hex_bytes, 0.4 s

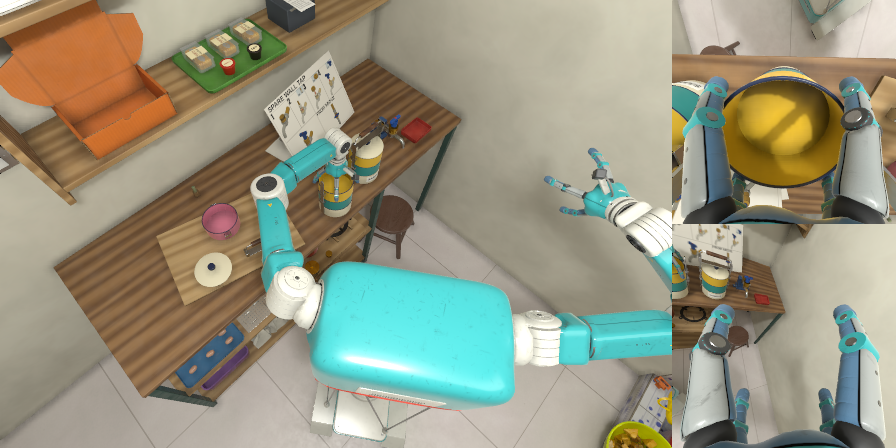R 575 675 491, -7 50 86, 99 12 1, 126, tips 0 -73 123, 72 0 123, 0 72 123, -72 0 123. L 29 1094 785, 0 100 0, 2 0 -100, 126, tips 0 77 121, 78 0 121, 0 -78 120, -78 0 121. Base. Camera 1252, 2 87 48, 100 -3 0

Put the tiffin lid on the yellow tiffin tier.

8008008008008008000008008008008008008008008008008008008008078016DA8008008000008008347D98348007D98007DA7E07CC8007D9800800800
